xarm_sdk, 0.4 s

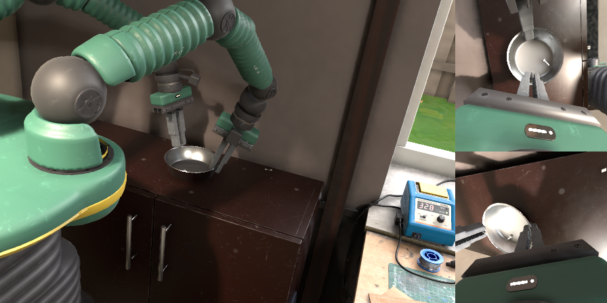R 566 -240 30, -9 33 -94, 24 -91 -35, 7. L 561 -123 70, -1 -25 -97, -97 24 -6, 10. Base. Camera -467 -678 651, 83 33 -45, 42 -90 11
right.set_servo_cartesian([565.9, -240.3, 30.4, -159.8, 0.0, 15.1])
right.set_gripper_position(54)
left.set_servo_cartesian([560.6, -123.3, 69.9, -176.7, -14.2, -104.9])
left.set_gripper_position(78)
base.move(0.0, 0.0, 0.0)

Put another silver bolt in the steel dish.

right.set_servo_cartesian([566.1, -240.2, 30.0, -159.9, -0.1, 15.1])
right.set_gripper_position(40)
left.set_servo_cartesian([562.9, -153.2, 32.4, -176.1, -16.4, -105.6])
left.set_gripper_position(58)
